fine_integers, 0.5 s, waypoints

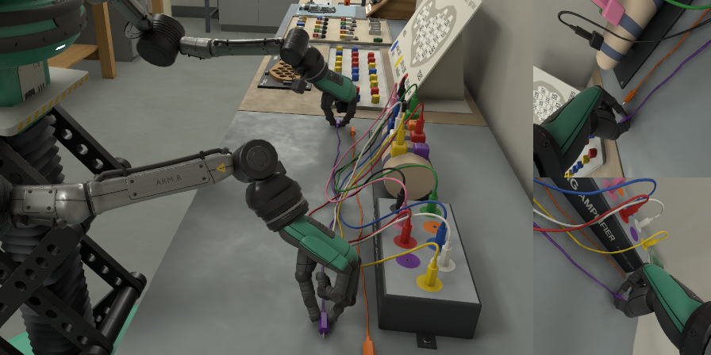R 566 -297 16, 0 -34 -94, 100 0 0, 0, tips 15 35 124, 16 57 126, 6 43 71, -10 40 63, -21 39 57. L 570 345 15, 1 33 -94, -100 1 -1, 0, tips 15 -36 124, 16 -58 125, 6 -44 71, -10 -40 63, -21 -39 57. Base. Camera 555 -814 508, -12 86 -49, 99 14 1
56558,-29708,1564,20328,20308,-3593,0,1479,3542,12430,1606,5733,12567,616,4347,7144,-972,4045,6341,-2096,3933,5692,57025,34492,1534,-20219,20442,3422,9,1460,-3573,12417,1578,-5799,12541,595,-4364,7144,-997,-4023,6303,-2094,-3943,5690,0,0,0

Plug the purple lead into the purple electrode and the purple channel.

48733,-29479,1690,20151,20445,-3555,0,1573,4393,12232,1697,4817,12366,619,4350,6681,-968,4141,5999,-2099,3983,5471,48954,34368,1626,-20126,20528,3408,0,1539,-4297,12207,1674,-5023,12280,597,-4377,6727,-994,-4120,5995,-2100,-4045,5429,10,14,2
